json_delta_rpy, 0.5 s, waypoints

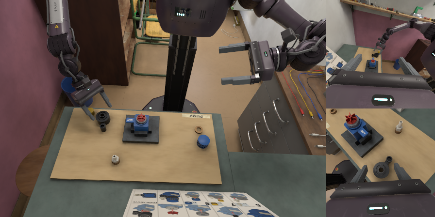R 453 -327 84, 34 49 -81, 82 -57 0, 78. L 448 95 393, -1 -96 -29, -99 -2 10, 110. Base. Camera 910 -61 783, -59 -1 -81, -10 99 6

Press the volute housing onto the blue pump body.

{"right": {"position": {"x": 0.0, "y": 0.4, "z": -17.6}, "rotation": {"roll": -0.1, "pitch": 0.0, "yaw": -0.1}}, "left": {"position": {"x": -0.6, "y": 0.2, "z": 0.1}}}
